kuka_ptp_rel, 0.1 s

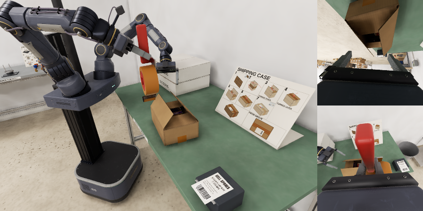R joints 43 26 43 76 6 44 -56, 623 -290 469, 66 48 -58, 58 -81 -1, 22. L joints 14 55 34 83 -9 33 115, 587 -1 241, 20 -68 -71, 96 28 0, 110. Torso joints 585. Base. Camera 914 -898 621, -35 81 -48, 93 35 -9

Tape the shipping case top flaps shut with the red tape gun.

R: PTP_REL {A1 0.11, A2 -0.21, A3 0.08, A4 0.22, A5 0.11, A6 -0.07, A7 -0.04}
R: GRIP(0.5)
L: PTP_REL {A1 0.10, A2 -0.15, A3 0.06, A4 0.23, A5 0.02, A6 -0.10, A7 -0.03}
SET_base({forward 0.4, left -0.4, turn_left 0.02})
